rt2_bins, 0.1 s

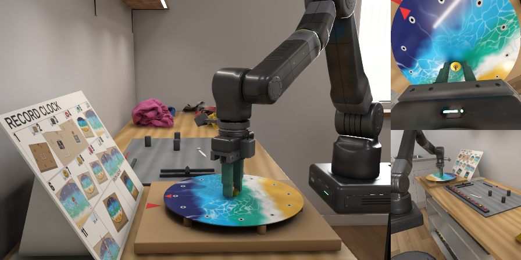R 507 373 63, 0 0 -100, -58 -81 0, 33. Base. Camera 607 1142 344, -2 -98 -19, -100 3 0

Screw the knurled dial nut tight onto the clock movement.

0 128 128 128 128 128 171 179 128 128 128
